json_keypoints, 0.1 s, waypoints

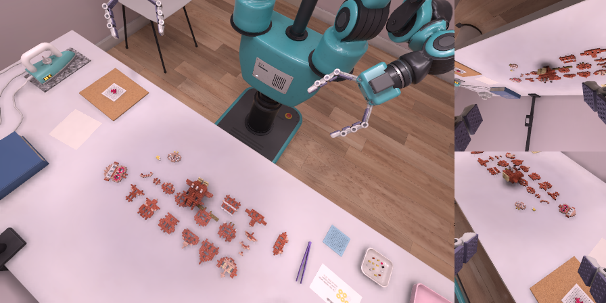R 463 -315 229, 55 59 -60, 72 -69 -3, 116. L 371 230 224, 60 -50 -62, 40 86 -30, 116. Camera 784 190 651, -38 -19 -91, -58 81 7
{"right": {"points": [397.9, -385.6, 300.7, 414.5, -268.0, 230.5, 512.2, -362.5, 227.0]}, "left": {"points": [298.7, 290.5, 298.2, 398.5, 288.9, 203.1, 343.5, 171.6, 244.5]}}

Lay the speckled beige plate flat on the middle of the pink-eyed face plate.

{"right": {"points": [397.7, -385.7, 300.9, 414.3, -268.1, 230.8, 512.1, -362.6, 227.4]}, "left": {"points": [329.7, 259.3, 293.9, 429.6, 249.8, 202.2, 359.0, 145.6, 225.4]}}
